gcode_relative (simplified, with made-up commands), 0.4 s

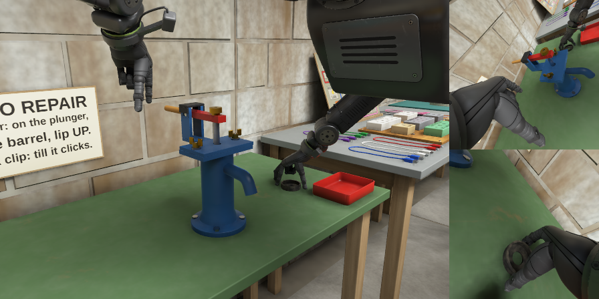R 548 -261 13, 0 0 -100, 87 49 0, 77, tips 12 -6 105, 20 82 106, 5 85 105, -8 34 55, -18 33 50. L 410 246 331, 0 0 -100, -86 52 0, 61, tips 13 11 103, 13 -89 104, 6 -36 62, -8 -34 55, -18 -33 50. Base. Camera -193 462 414, 81 -52 -27, -55 -84 -2

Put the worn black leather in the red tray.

T1 G91 G1 X0.0 Y0.0 Z0.0 A0.0 B0.0 C0.0 S65.6
T1 M100 (thumb) 0.1 4.9 0.2
T1 M100 (index) -0.1 -0.9 0.1
T1 M100 (middle) 0.0 -6.9 0.0
T2 G91 G1 X0.0 Y0.0 Z0.0 A0.0 B0.0 C0.0 S60.5
